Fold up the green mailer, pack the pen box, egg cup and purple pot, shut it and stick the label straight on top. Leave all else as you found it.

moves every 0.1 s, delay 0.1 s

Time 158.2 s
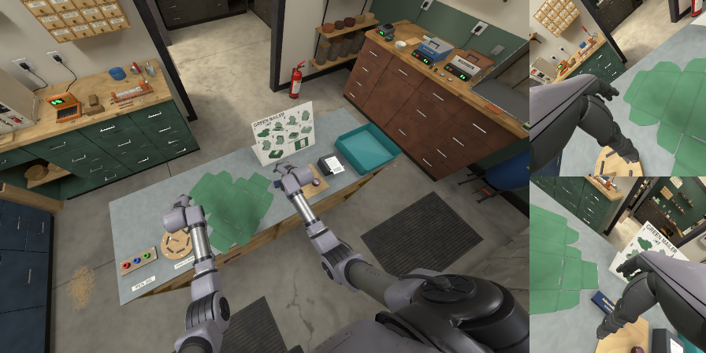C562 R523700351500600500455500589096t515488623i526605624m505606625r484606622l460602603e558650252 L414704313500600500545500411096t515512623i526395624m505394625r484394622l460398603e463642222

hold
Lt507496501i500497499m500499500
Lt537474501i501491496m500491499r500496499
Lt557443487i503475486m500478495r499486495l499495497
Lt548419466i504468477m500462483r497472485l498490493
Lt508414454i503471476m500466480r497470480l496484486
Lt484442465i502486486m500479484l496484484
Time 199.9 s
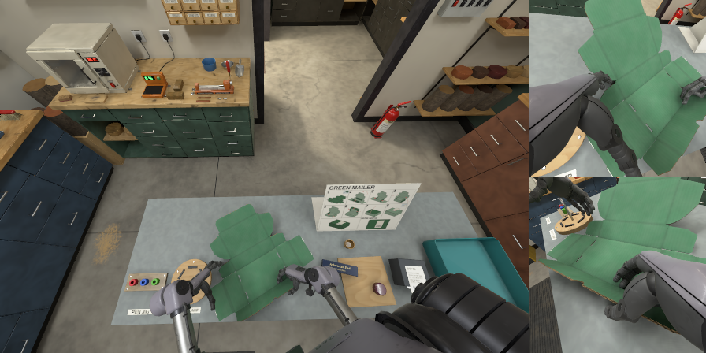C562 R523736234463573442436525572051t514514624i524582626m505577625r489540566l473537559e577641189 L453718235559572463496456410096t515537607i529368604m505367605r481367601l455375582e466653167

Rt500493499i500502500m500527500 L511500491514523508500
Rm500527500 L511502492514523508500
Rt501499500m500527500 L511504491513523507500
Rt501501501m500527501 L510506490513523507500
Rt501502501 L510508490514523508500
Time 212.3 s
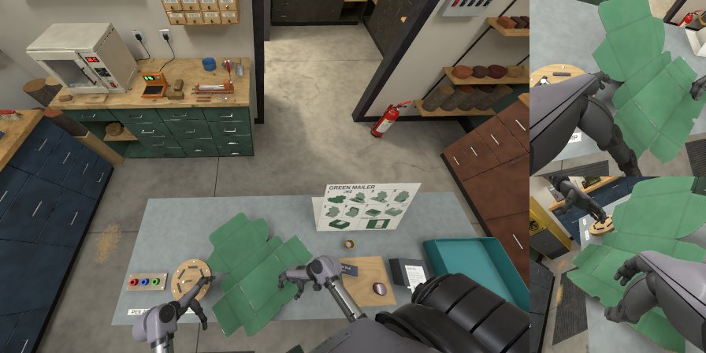C562 R526721235474568432421525555057t514512624i524584625m505583625r489540566l473538559e582641191 L446714223571562468510446417096t515537607i529368604m505367605r481367601l455375582e454648151

R510502550510514495500t501497500
R510504551510514496500
R510504551510514496500
R510506551510513496500
R511509552510512496500
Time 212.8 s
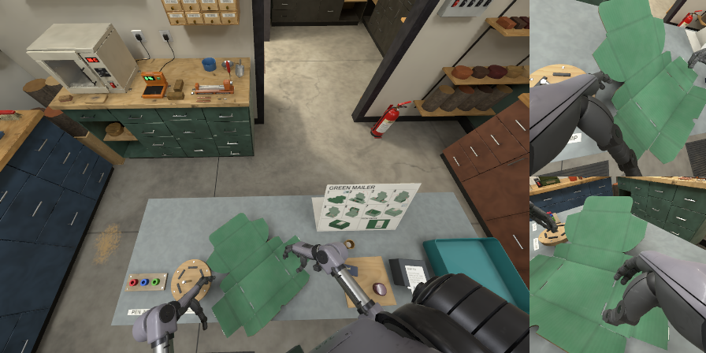C562 R531723263465581454440519578060t515509624i524584625m505584625r489540566l473538559e589643200 L446715223571562468510446417096t515537607i529368604m505367605r481367601l455375582e454648151

R512516550507510497500
R514526547504506498500
R512525535
R506512516
R501503502
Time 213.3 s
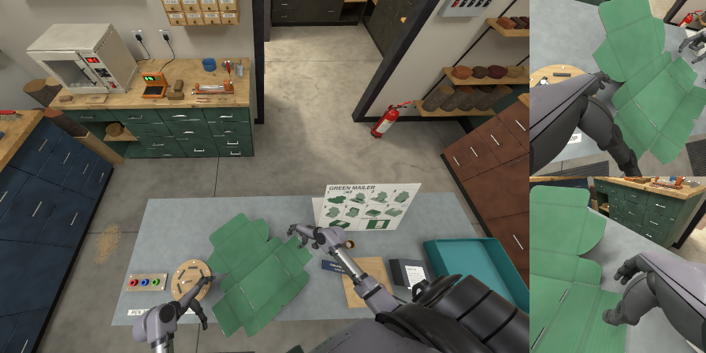C562 R537733284463585462448515584060t515509624i524584625m505584625r489540566l473538559e591648216 L446715223571562468510446417096t515537607i529368604m505367605r481367601l455375582e454648151

hold
hold
hold
R500507498501500500500
R501513498502500500500
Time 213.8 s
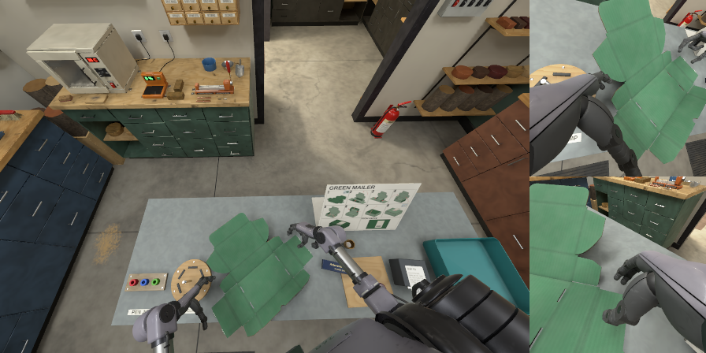C562 R537734284464586463448514584060t515509624i524584625m505584625r489540566l473538559e590648216 L446715223571562468510446417096t515537607i529368604m505367605r481367601l455375582e454648151

R501512498
R502508497
R503504495
R505501494
R508501491
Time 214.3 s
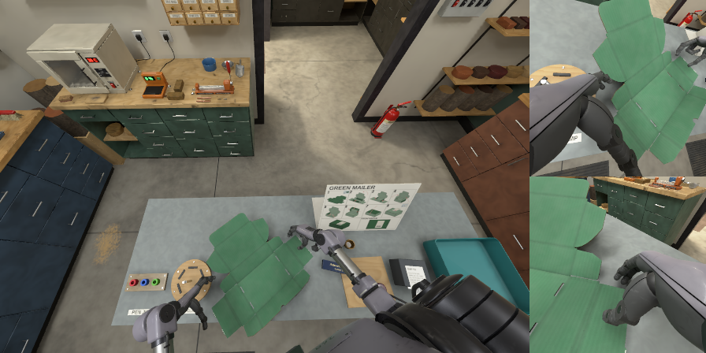C562 R539738282464586465448513584060t515509624i524584625m505585625r489540566l473538559e590648215 L446715223571562468510446417096t515537607i529368604m505367605r481367601l455375582e454648151

R510501490
R510501490
R511501490m500499500
R511501489
R510501490
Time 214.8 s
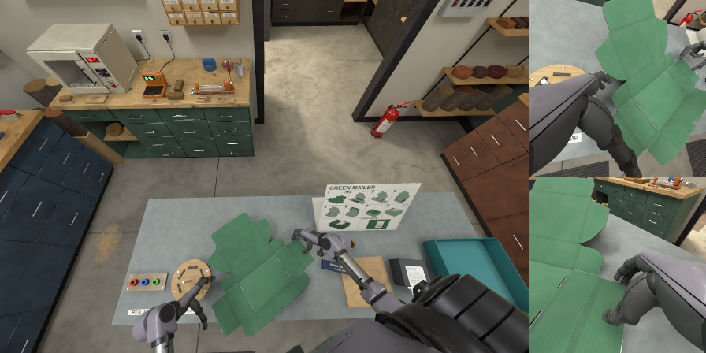C562 R544738277464586465448513584060t515509624i524584625m505585625r489540566l473538559e595645212 L446715223571562468510446417096t515537607i529368604m505367605r481367601l455375582e454648151

R510501490
R510500491
R506496495
R499490497
R493476485499500501500
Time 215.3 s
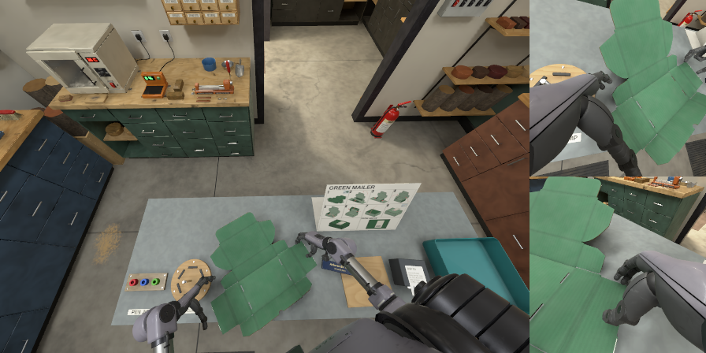C562 R547735274464586464448513584060t515509624i524584625m505584625r489540566l473538559e599643209 L446715223571562468510446417096t515537607i529368604m505367605r481367601l455375582e454648151

R490467468498500503500
R485472455497498505500
R480483450498495507500
R478492448498494508500
R479495447498494509500
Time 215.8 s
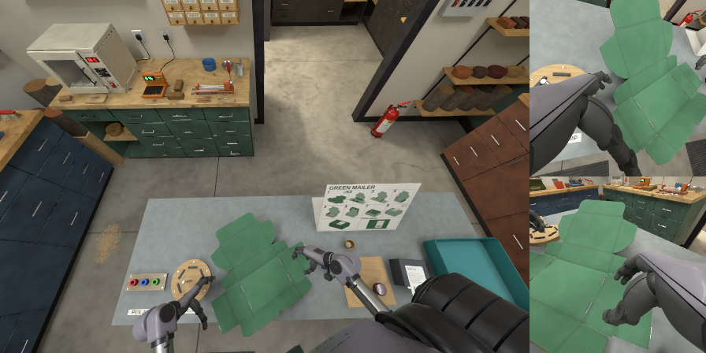C562 R538723250458581459442511581060t515509624i524584625m505584625r489540566l473538559e597634190 L446715223571562468510446417096t515537607i529368604m505367605r481367601l455375582e454648151

R478497447498494509500
R478499447499494508500
R476509448501495508500
R477517454502497507500
R485513473502498504500
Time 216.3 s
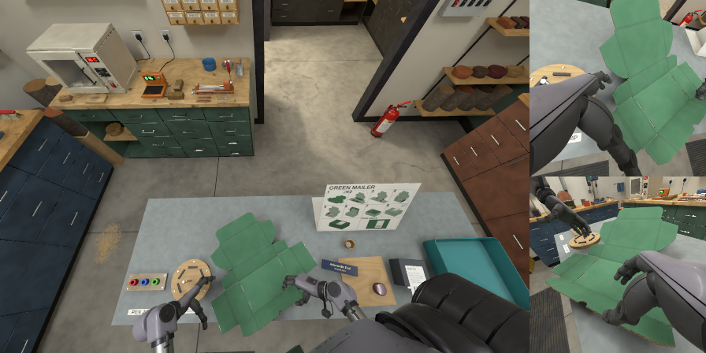C562 R525726222451575456434501575060t515509624i524584625m505584625r489540566l473538559e586630178 L446715223571562468510446417096t515537607i529368604m505367605r481367601l455375582e454648151

hold
R501501500
hold
R500502500
R499509501498499502500
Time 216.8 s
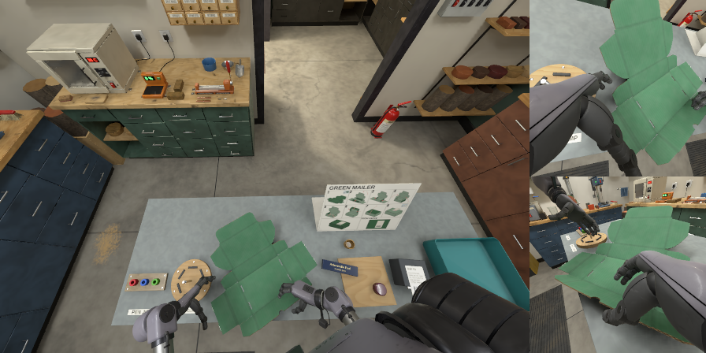C562 R523727220450575456434500575060t515509624i524584625m505584625r489540566l473538559e584630177 L446715223571562468510446417096t515537607i529368604m505367605r481367601l455375582e454648151

R498517501497498503500
R498520503498499503500
R498518504500500502500
R498514505
R498510504
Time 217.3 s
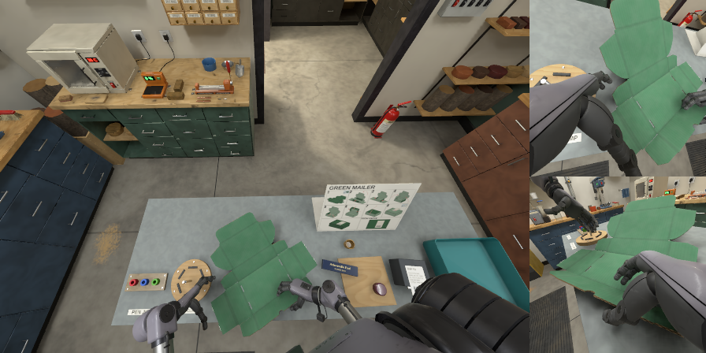C562 R522736222448571454432499574060t515509624i524584625m505584625r489540566l473538559e584637186 L446715223571562468510446417096t515537607i529368604m505367605r481367601l455375582e454648151

R499510502
R500511501500499500500
R501508502496495497500
R502505505491491494500t499502500m500502502
R502505506489489493500t498503500m500502503
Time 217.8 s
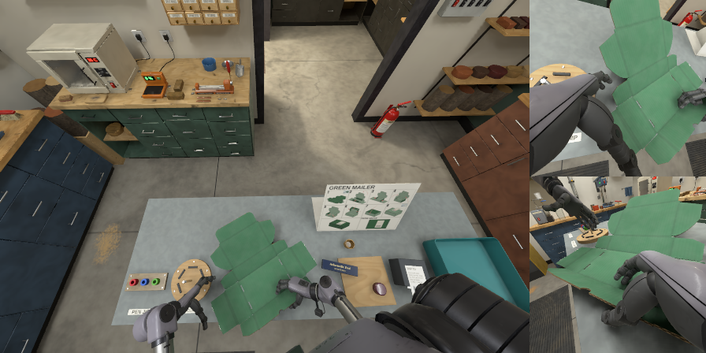C562 R522738223452569447428503569062t517507624i524584625m505582623r489540566l473538559e583640190 L446715223571562468510446417096t515537607i529368604m505367605r481367601l455375582e454648151

R502505506489488493500t498504500m500503503
R502505506489488493500t497504500m500504504
R502505506489488492500t496505500
R503505506489487492500t494505500m500505504
R503505506489488492500m500506504
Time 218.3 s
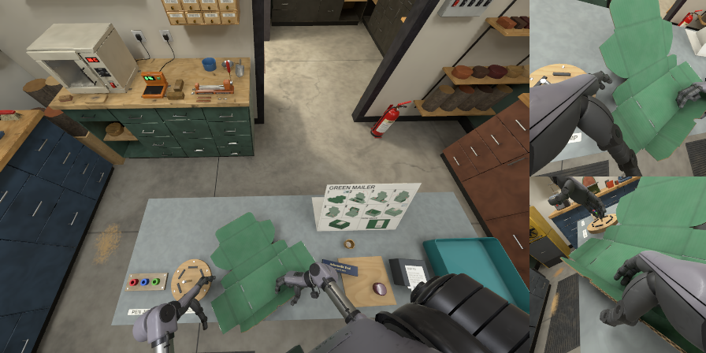C562 R522736225471563428417521552060t519507624i524584625m505582624r489540566l473538559e577645197 L446715223571562468510446417096t515537607i529368604m505367605r481367601l455375582e454648151

R502505505489492492500t492505500
R502506503490495493500t492505500m500508503
R504506501493497495500t491505500
Rm500510502
Rt492504500m500511502
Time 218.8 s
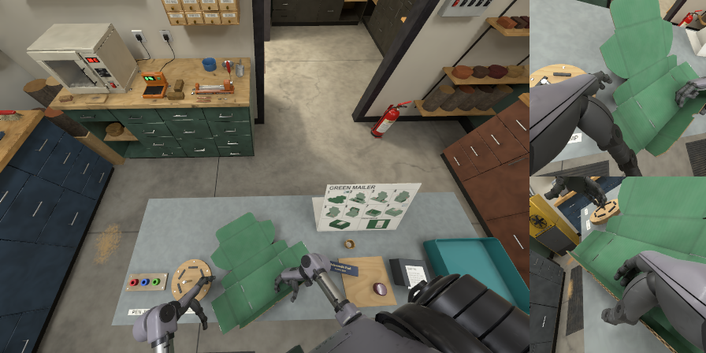C562 R522735227480556420416533543058t516510625i524584625m505581626r489540566l473538559e573647200 L446715223571562468510446417096t515537607i529368604m505367605r481367601l455375582e454648151

Rm500511502
Rt492503499m500511502 L501501502500500501500
R504508500497498499500m500512501 L500505509498498503500
R504508501495497499500 L499510517497497505500
R504507501495496498500m500513501 L499512523497499506500
R504507501495496498500t492503500m500513502 L499512524497502506500
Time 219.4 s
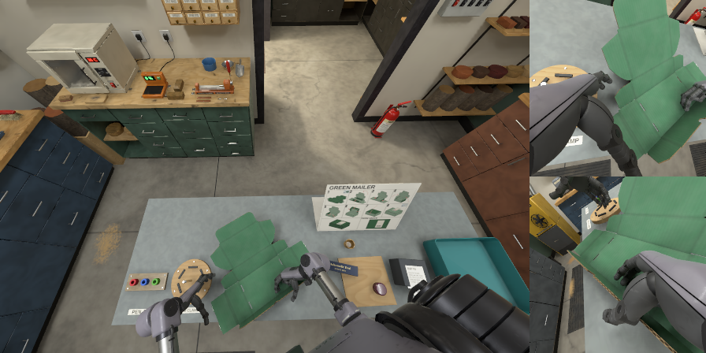C562 R522735227482555418415534541058t515510624i524584625m505582625r489540566l473538559e573648202 L446718227569565468515444419096t515537607i529368604m505367605r481367601l455375582e459651160

Rm500513502 L499507522
Rt493502500 L499501517
R503508500 L502498512500500499500
Rt494503499m500513501 L506497509501500497500
Rm500514501 L511497499503498493500
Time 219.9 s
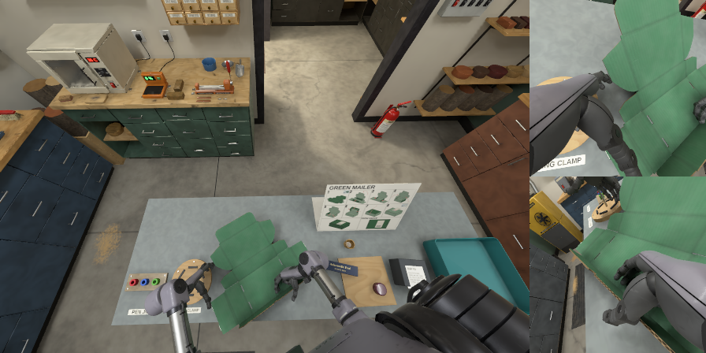C562 R522735227484553417415535539060t514508625i524584625m505583625r489540566l473538559e572648203 L446720237566566465515443420096t515537607i529368604m505367605r481367601l455375582e461654170

Rt494504499 L515498488504496491500
Rm500515501 L521501482504495491500
L526505483506494492500
Rm500516501 L527508486507494492500
L525509488508495492500
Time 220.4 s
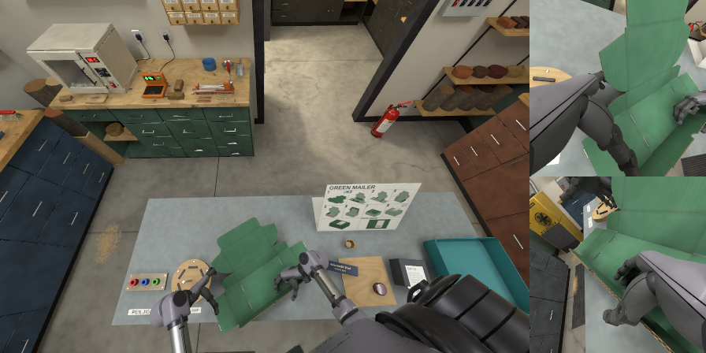C562 R522735227484553417415535539059t515510624i524584625m505583625r489540566l473538559e572648203 L457721231578558477514448416096t515537607i529367604m505367605r481367601l455375582e464650157

L521508491507496493500i500501501
Rm500517502 L517506493506496494500
L514506495503497497500
L513507495501497499500
Rt494502500m500518501 L516506494502493500500
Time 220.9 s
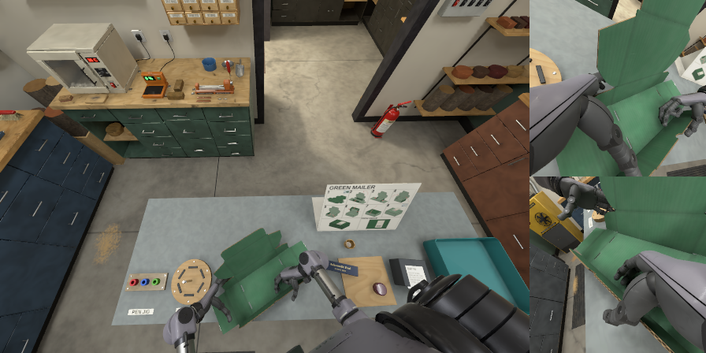C562 R522735227484553417415535539059t515510624i524584625m505583625r489540566l473538559e572648203 L467724227585551488515454412096t515537607i529368605m505367605r481367601l455375582e468648151

L520505492504489501500
L522505491506486502500
Rt495503500m500518501 L521504494507484502500
Rm500519501 L520505495506484502500
L519506497506484503500
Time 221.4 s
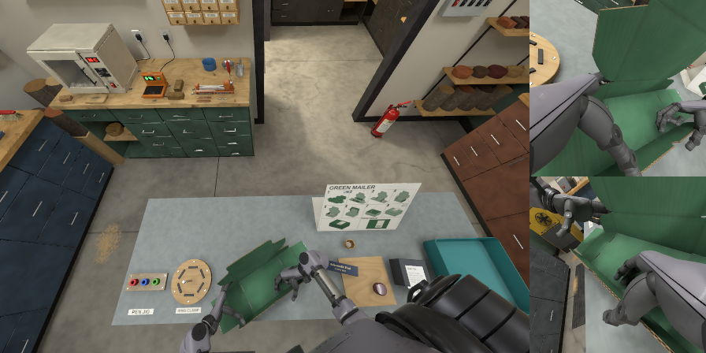C562 R522735227484553417415535539060t515509624i524584625m505583625r489540566l473538559e572648203 L477727224583553514537463415096t515537607i529368604m505367605r481367601l455375581e481642142

L516505500505485503500
Rm500519501 L514505502505485503500r500500501
L511507502507489505500
Rm500520501 L507509502508494509500
L502510505508498511500
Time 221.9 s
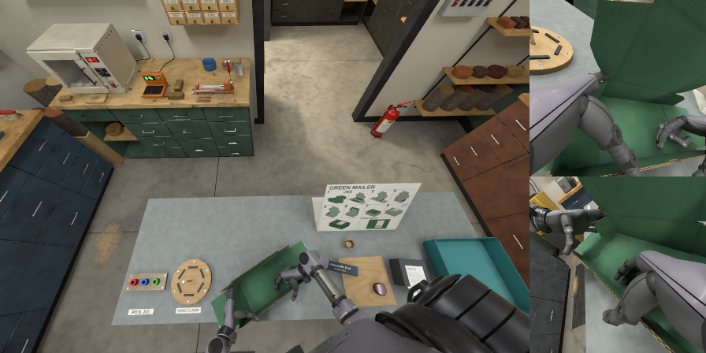C562 R522735227484553417415535539060t515509625i524584625m505583625r489540566l473538559e572648203 L483730224572557540560477424096t515537607i529367604m505366605r481367602l455375582e490638140

Rt495504499 L499510507506501512500
L498507506504501509500
Lt493499501
Rm500521501 Lt489498501
Rt496501500 L502504505503500503500t487498501
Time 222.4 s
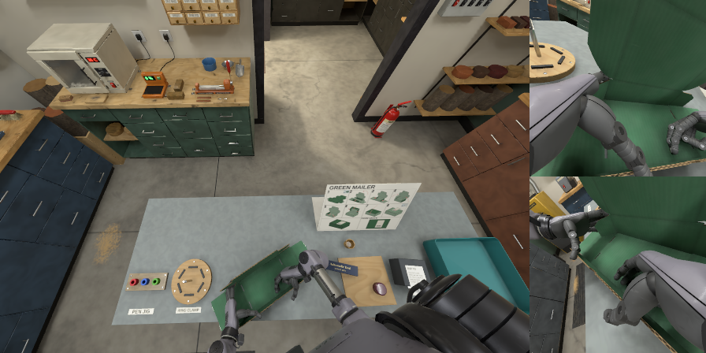C562 R522735227485553417415535538058t514511624i524584625m505583625r489540566l473538559e572649203 L481733225565562543562488423096t527539605i529368605m505366605r481367602l455375582e489638140

Rm500521500 Lt485498501r500501500
Lt483498501
Rt497501500m500522500 Lt482497501
R502505500t498502500 L503503504t480497501
R503500501 Lt479497501i500501500
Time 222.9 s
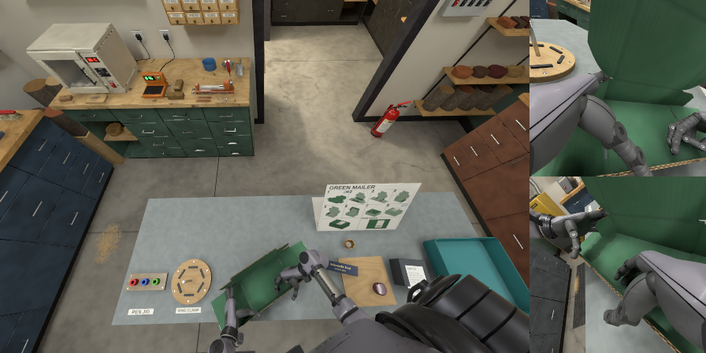C562 R522735227484553416414535538059t513510624i524584625m505584625r489540566l473538559e573649203 L481733226566563542562487423096t527539606i529368605m505366605r481367602l455375582e489638140

R503493502 Lt478496501
R503485504t500500501 Lt479496501
R506478505502498500500t502499501m500507500
R512472506511492503500t503498500m500486500 Lr500499500
R517469506518486505500t502491500i501507500m500489500
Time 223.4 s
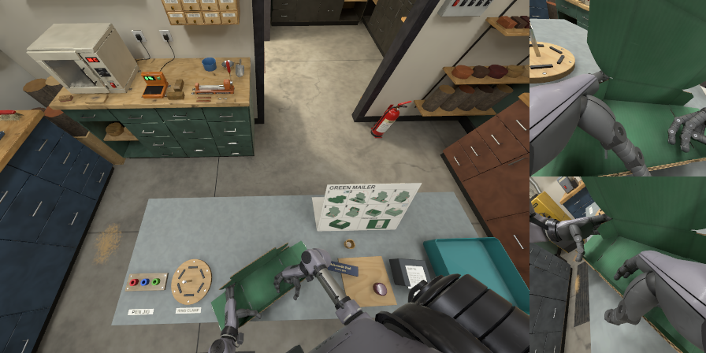C562 R525727229487556418413534536068t513510625i524584625m505603626r489540566l473538559e576646198 L481733226566563542562486423096t525539606i529368604m505366605r481367602l455375582e490638140

R519472506520485506500t501488499i501511500m500496499 Li500500501
R522478507521485507500t501487500i501512500m500505500
R528487508521485508500t501489500i501511500m500508500
R533496509521485510500t500490499i501510499m500510500 Lt480496502r500501500
R537504509521485511500t500493499i501507499m500508500
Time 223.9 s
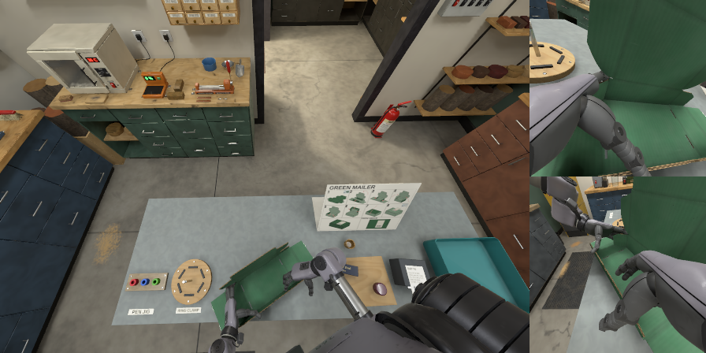C562 R538717233497583444402510519093t515493625i525601625m505600626r489540566l473538559e591638192 L481733226565563542562486423096t525539606i529367604m505366605r481366602l455375582e490638140

R539510509520486511500t500496499
R540512510519486511500 Li500502501
R539512510519486511500 Lt480495502
R540512509520486511500
R534510508517489509500
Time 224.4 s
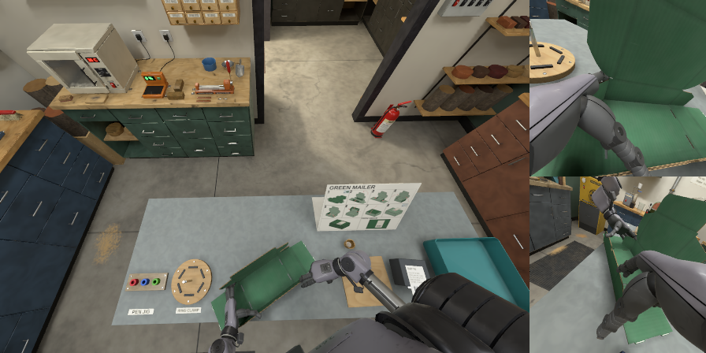C562 R558723239490597477401487491096t515488623i526605625m505606626r489540566l473538559e617627202 L481733226565563542562486423096t525539606i529368604m505366605r481367602l455375582e490638140

R520505506510494505500 Li500501501
R504501502
hold
hold
hold
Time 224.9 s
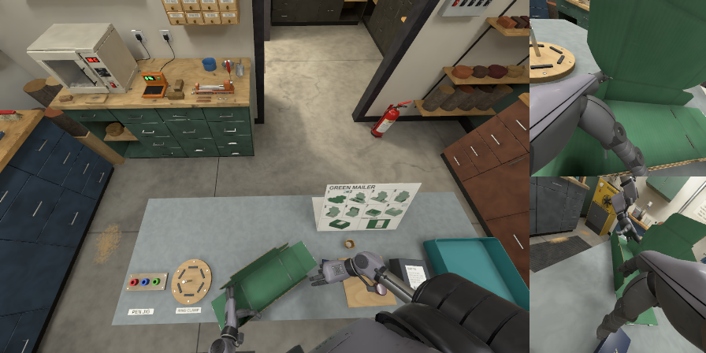C562 R565725241485598488403483482096t515488623i526605625m505606626r489540566l473538559e622624205 L481733226565563542562486423096t525539606i529368604m505366605r481367602l455375582e490638140

hold
R501500501 Lr500499500
R501500502
Lt480494503
hold
Lr500501500
hold
Rt511507502i501505498m500502499
Rt543533499i502515493m500513497r500500512l500500504 Li500501502
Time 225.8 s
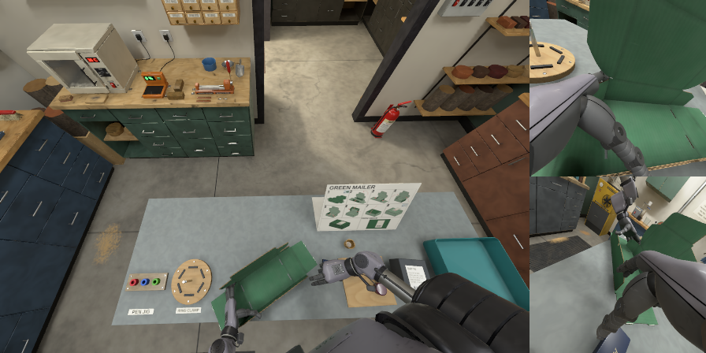C562 R565725242485598488403483482096t518489624i526606624m505607625r489540566l473538559e622624205 L481733226565563542562486423096t525539606i529368604m505366605r481367601l455375582e490638140

Rt558563483i503529482m500527492r499518542l500503521
Rt543583463i504532476m500536484r495566550l494534543 Lr500500501
Rt499583454m500526485r492596520l486571530
Rt479554468m500514489r493579490l484578499 Li500503501
Rt485520489m500509492r496537481l491542488
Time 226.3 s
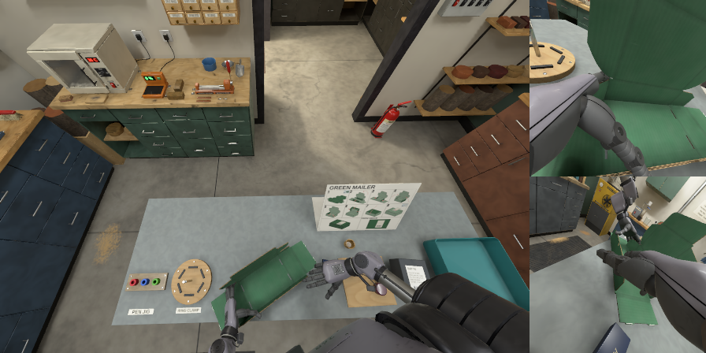C562 R565725242485598488403483482033t567596578i530642599m505647608r481630610l460604600e622624205 L481733226565563542562486423096t525539606i529367605m505366605r481367602l455375582e490638140

Rt492504500i500497503m500501499
Rt495495508i499489510m500466519r501487509l501498502
Rt489488514i498481515m500410512r506434516l507467513
Rt481483515i498479515m500398466r508402482l515429496 Lt480493504r500501500
Rt478485509i498485510m500434439r506424446l514429465
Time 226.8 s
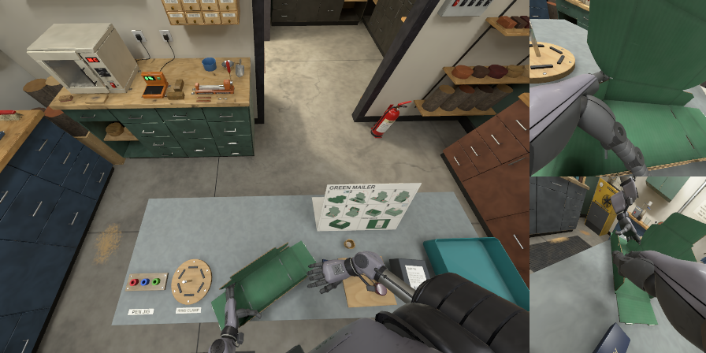C562 R565725242485598488403483482000t549589590i528623614m505559613r487569616l466575604e622624205 L481733226565563542562486423096t525539606i529369605m505366605r481367602l455375582e490638140

Rt484488506i499492505r502469444l507461454 Lr500500499
Rt493494501i499492504l501491471 Li500500501
Rt497497502m500500495
Rr500500497l500500495
R499506502502497502500t499500499l500501496 L504504503
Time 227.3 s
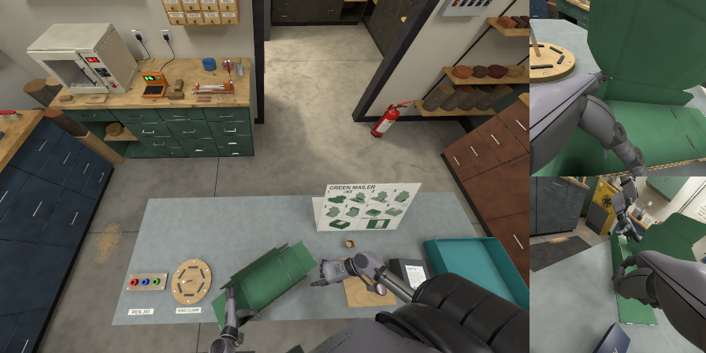C562 R565725242485598488403483482000t533578596i527611621m505540564r489538559l473535558e622624205 L481733226565563542562486423096t525539606i529367604m505366605r481367601l455375582e490638140

R497514505504494503500l500501497 L505504501
R496519507505492503500t500500499 L505504500
R496519507505491503500 L506504500i500502501
R491514514503493503500 L505504501
R484508522501494501500
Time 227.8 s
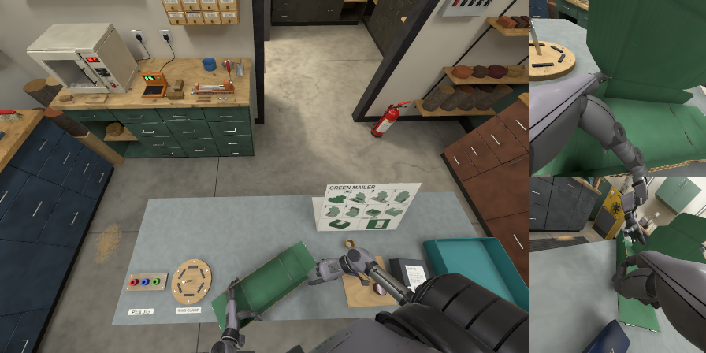C562 R562733246480598493408479468000t533578594i526611621m505540564r489538558l473536555e614633209 L483733224565563542562486423096t524539606i529367604m505366605r481367601l455375582e490637139

R476504527500495500500 Li500503502
R471501527500496499500 Lt481492504r500500501
R467500519500496499500
R464499508500497500500
R465500496500497500500i500501499
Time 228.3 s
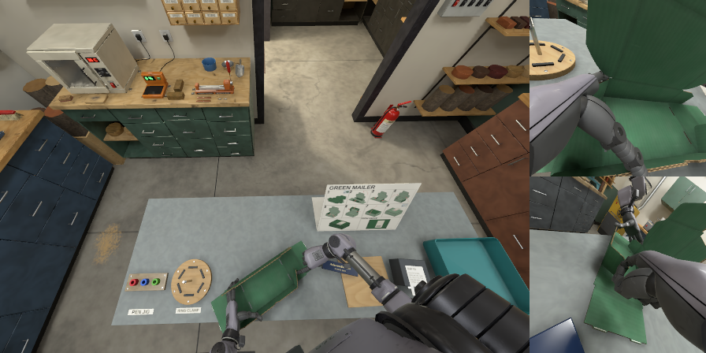C562 R546734256481598491411479460000t533578594i526609622m505540564r489538558l473536555e598645213 L483733224565563542562486423096t524539606i529368604m505366605r481367602l455375582e490637139

R470500486500497500500
R477500479500497500500 Lt481492505
R486499475500498500500
R494499477500498500500
R500500480500498500500 Li500503503
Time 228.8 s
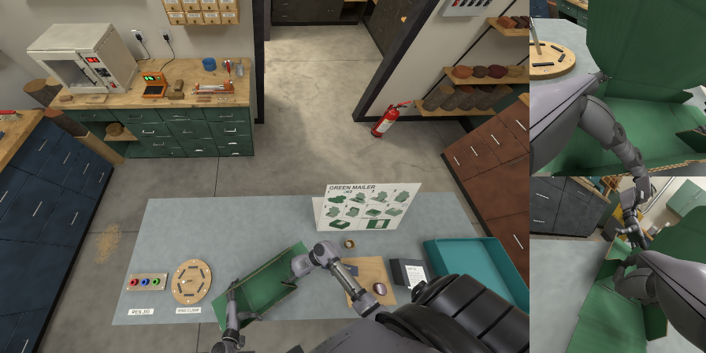C562 R535734245481598490413479455000t533578594i526609621m505540564r489538558l473536555e586646203 L483733224565563542562486423096t524539606i529368604m505366605r481367602l455375582e490637139

R501500488
R502500497
R507501517499502502500i500502500
R513503537497505506500 Lt481491505
R520503548497509508500
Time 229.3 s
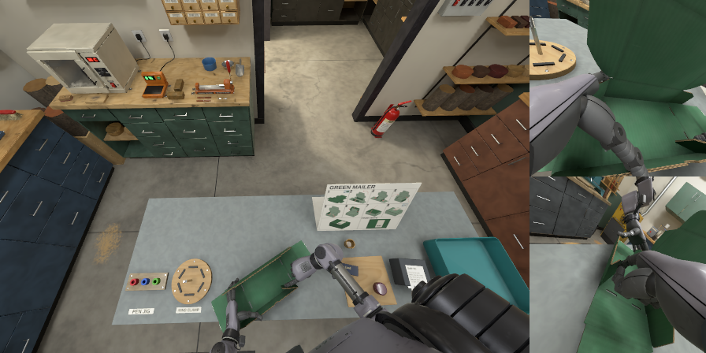C562 R537735250477597489413474458000t533578594i527612621m505540564r489538558l473536555e591646209 L483733224565563542563486423096t524539606i529367604m505366605r481367602l455375582e490637139

R523503545497512508500i500499500
R526502539497515507500
R526501534498516506500i500499500
R525501532499516506500
R520502534499516507500
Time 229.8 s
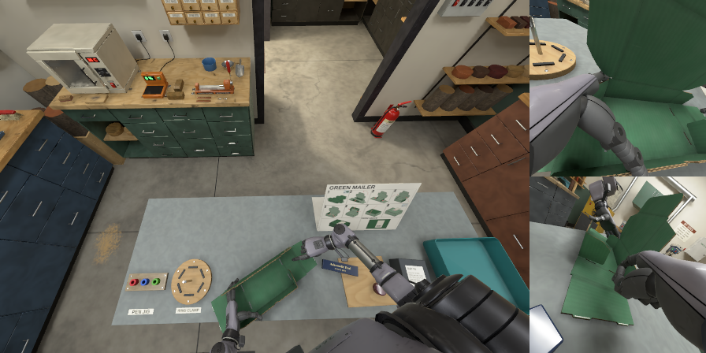C562 R550736270462592493409461484000t533578594i526610621m505540564r489538558l473536555e605643227 L483733224565563542563486423096t524539606i529368605m505366605r481367602l455375582e490637139

R504505538499513508500 Lr500500499
R484507538500509508500
R469509521500505506500
R462511498500503503500 Lt481491506
R474509485500501501500 Lr500500501
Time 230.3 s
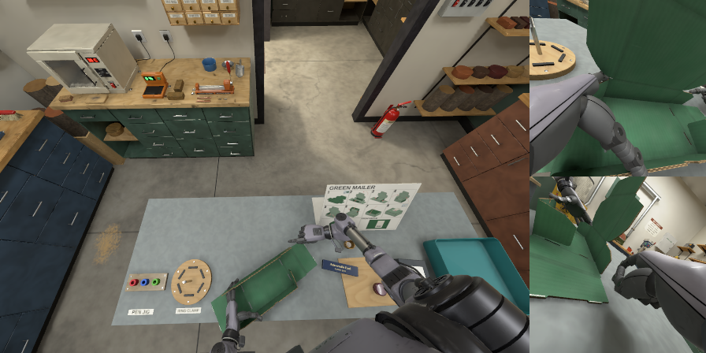C562 R540740283450587498413450499000t533578594i526610621m505540564r489538558l473536555e596648238 L483733224565563542563486423096t524539606i529368605m505366605r481367601l455375582e490637139

R493503485
R508500484 Lt481490506
R512500482 Li500503502
R511499477
R508499469500501500500
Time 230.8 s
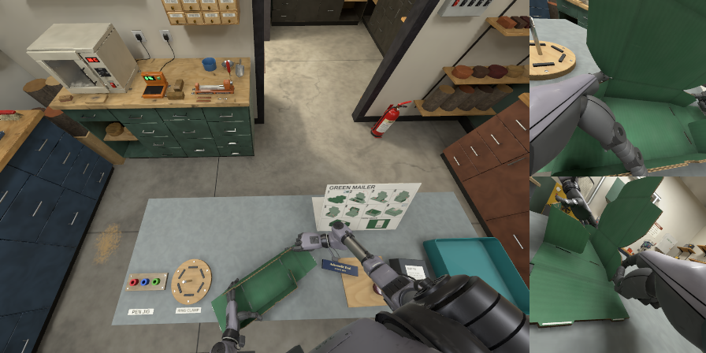C562 R541741273450587499413450499000t533578594i526610621m505540564r489538558l473536555e598647230 L483733224565563542562486423096t524539606i529368605m505366605r481367602l455375582e490637139

R499500466500502500500
R489500468
R478501470500501501500
R472501478500501500500
R469500490501501500500
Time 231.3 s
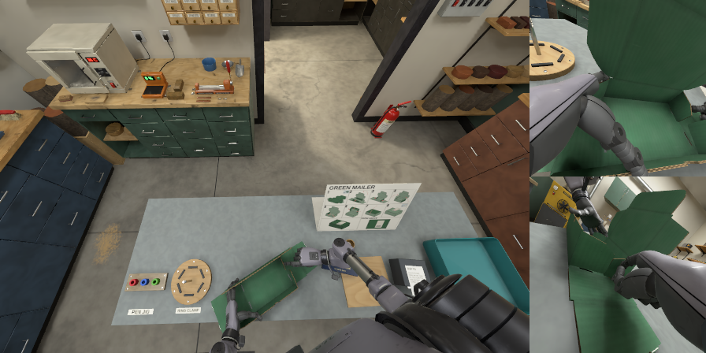C562 R534741257450586500414450502000t533578594i526608622m505540564r489538558l473536555e596646216 L483733224566563541562486423096t524539606i529368604m505366605r481367602l455375582e490637139

R471499499501502500500i500503499
R476499505
R482500508500501500500
R490500507i500502499
R498500503 Lt481489506
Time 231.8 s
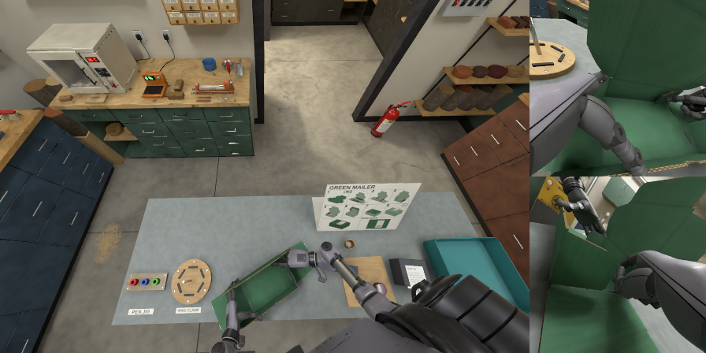C562 R522741259450586502414450504000t533578594i526610621m505540564r489538558l473536555e588648214 L483733224566563542562486423096t524539606i529368604m505366605r481367602l455375582e490637139

R518497499500496497500
R539494496500490494500
R550492501501487492500 Lt481489507
R551492511501487491500i500499501
R546493521501488491500
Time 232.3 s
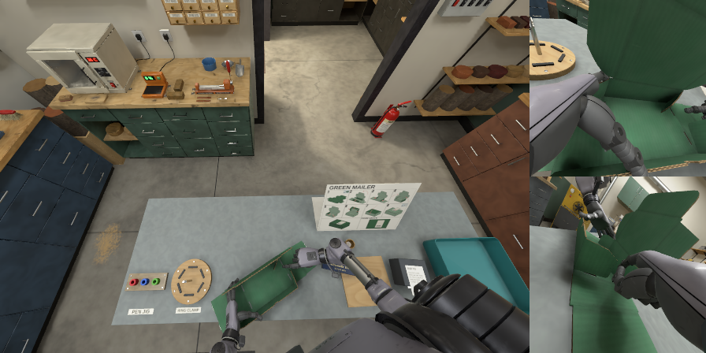C562 R542738259460591495409460488000t533578594i527611621m505540564r489538558l473536555e601644217 L483733224565563542562486423096t524539606i529368604m505366605r481367602l455375582e490637139

R544493526502488490500
R544494529502488490500
R545498528502490491500
R546505527502493493500
R545512523501497496500
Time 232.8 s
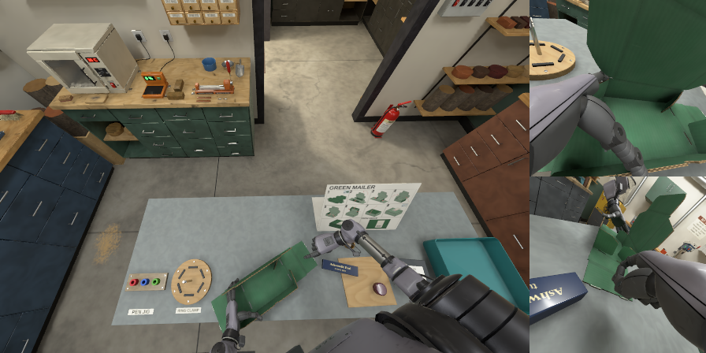C562 R567737273477597492408475469000t533578594i526610622m505540564r489538558l473536555e612639232 L483733224565563542562486423096t524539606i529368604m505366605r481367602l455375582e490637139

R530510515500499498500
R510503505
R501501501
Lt481488507
hold
R501503499 L501504506
